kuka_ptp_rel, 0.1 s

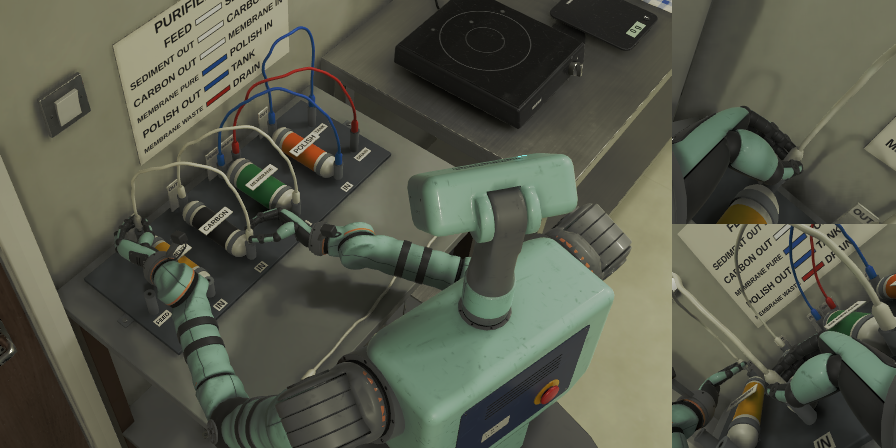R joints 24 9 -32 83 23 -9 87, 538 49 96, 26 96 -8, 96 -26 0, 10, tips 12 28 105, 18 51 105, 4 52 106. L joints 31 13 -10 71 -29 -28 146, 685 216 98, 83 -52 -21, -53 -85 1, 10, tips 13 -26 105, 17 -49 106, 4 -50 105. Torso joints 310. Base. Camera -362 537 1411, 49 -38 -78, -59 -81 2

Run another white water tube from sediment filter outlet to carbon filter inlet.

R: GRIP(0.0)
R: SET_thumb({thumb_x 0.4, thumb_y 0.8, thumb_z -1.3})
L: PTP_REL {A1 0.13, A2 -0.06, A3 0.09, A4 -0.34, A5 -0.27, A6 0.23, A7 0.10}
L: GRIP(0.0)
